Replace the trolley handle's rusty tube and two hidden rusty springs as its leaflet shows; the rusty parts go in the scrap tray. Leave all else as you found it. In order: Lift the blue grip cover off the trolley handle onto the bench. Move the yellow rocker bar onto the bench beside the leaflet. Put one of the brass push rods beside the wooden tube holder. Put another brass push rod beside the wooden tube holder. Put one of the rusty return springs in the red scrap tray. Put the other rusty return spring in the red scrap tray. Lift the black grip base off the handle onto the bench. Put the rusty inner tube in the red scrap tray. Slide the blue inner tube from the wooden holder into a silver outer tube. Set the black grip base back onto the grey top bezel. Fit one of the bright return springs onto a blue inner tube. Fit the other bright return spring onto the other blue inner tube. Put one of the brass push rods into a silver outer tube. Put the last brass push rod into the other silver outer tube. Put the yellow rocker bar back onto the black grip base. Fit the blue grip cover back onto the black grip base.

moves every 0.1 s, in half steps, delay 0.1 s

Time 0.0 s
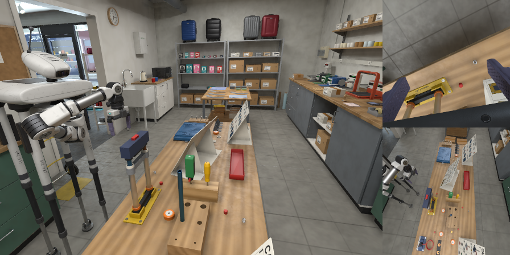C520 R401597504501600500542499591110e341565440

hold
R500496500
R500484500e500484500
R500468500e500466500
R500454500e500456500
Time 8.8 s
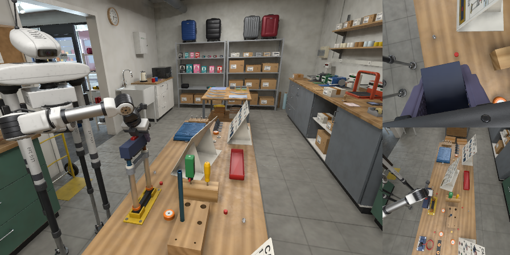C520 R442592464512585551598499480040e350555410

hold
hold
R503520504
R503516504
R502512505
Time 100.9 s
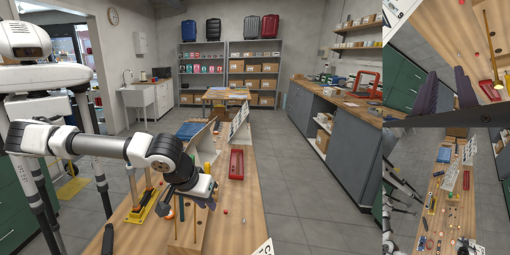C520 R511595359541586531417521552024e399546363

hold
hold
hold
hold
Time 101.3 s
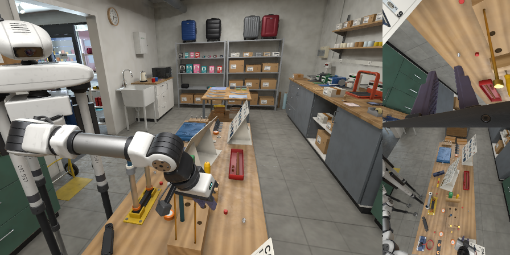C520 R511595360541586531417521552024e400546364

R498496504495494497500
R498492510489486495500e491498496
R496488514486478491500e487504490
R494488517483474490500e484504488
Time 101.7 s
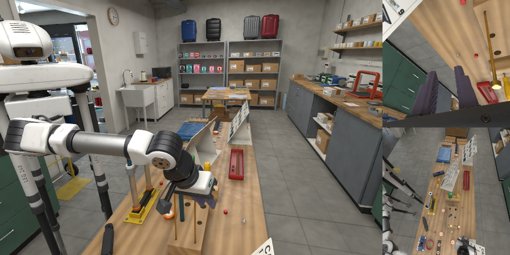C520 R511595361541586530415524547024e399546363

R494488517479472488500e482504487
R495490520479470488500e483502490
R493490519481470489500e485502491
R493490519481472489500e484506488
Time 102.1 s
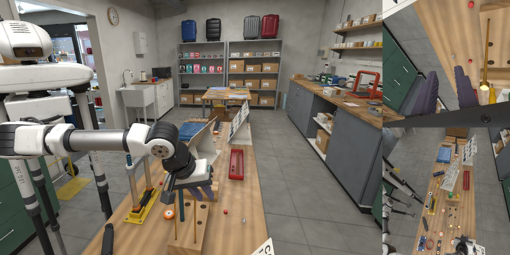C520 R510592365543587526411537525024e395546361

R493490519479472488500e483504490
R493492519479472488500e484498492
R493494521481470489500e486504491
R493494521481470489500e486514487
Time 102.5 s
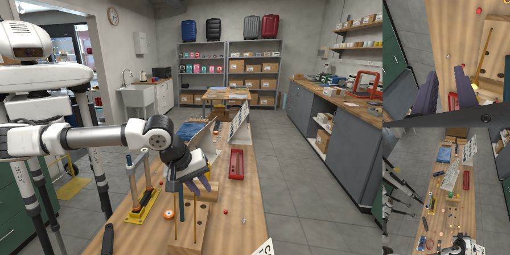C520 R508590369546586521412547499024e391547359

R493494519481472489500e485512489
R493494519481472489500
R493494521479472488500
R493494521479472488500
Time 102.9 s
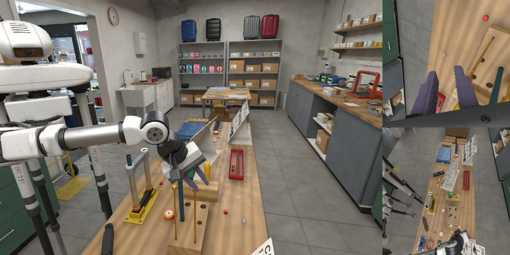C520 R507589373549585519419552473024e388549357

R493494521481470489500
R491496520481470489500
R491498520479472488500
R493498521479472488500
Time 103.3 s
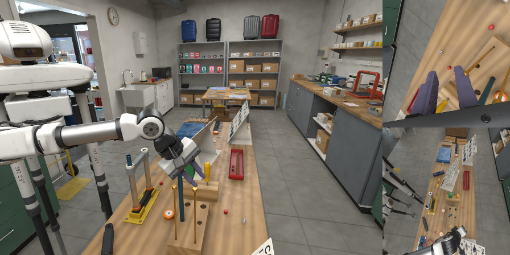C520 R505588378552584517432553449024e385548355

R493496521481472489500
R490498522481472489500
R490498522481470489500
R490498522479470488500
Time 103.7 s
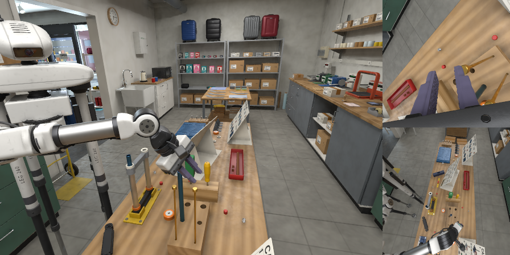C520 R503587382556581515450548428024e382548354

R491500524479472488500
R491500524481472489500
R489500524481472489500
R489502524481472489500
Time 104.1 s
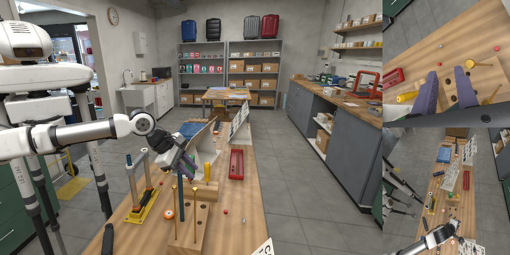C520 R501587387560578515471539413024e379548353

R489502528481470489500
R489502528479470488500
R486504529479472488500
R484504530481472489500
